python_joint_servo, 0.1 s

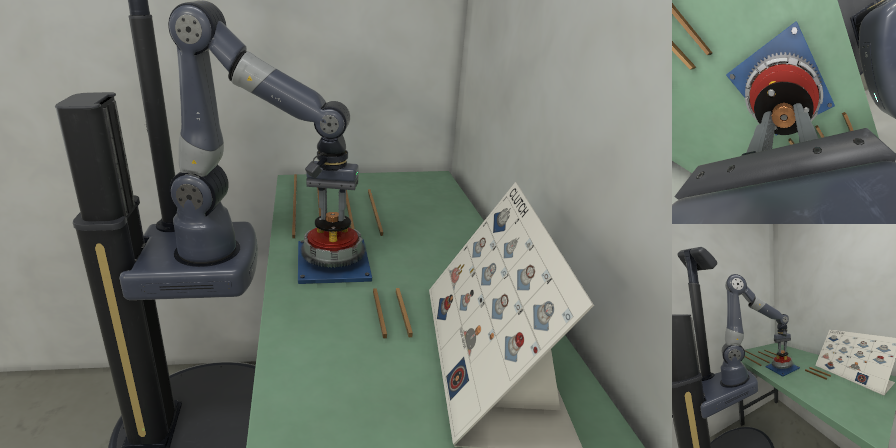R joints 13 11 107 0 62 92, 375 -73 129, 0 0 -100, -97 26 0, 30. Torso joints 469. Base. Camera 323 -1191 653, 5 90 -44, 100 -5 0
arm.servo_j([0.226, 0.196, 1.864, -0.005, 1.082, 1.607])
arm.gripper.move(0.030)
torso.move(0.469)
base.move(0.000, 0.000, 0.000)

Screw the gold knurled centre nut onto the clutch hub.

arm.servo_j([0.226, 0.203, 1.858, -0.010, 1.091, 2.073])
arm.gripper.move(0.016)
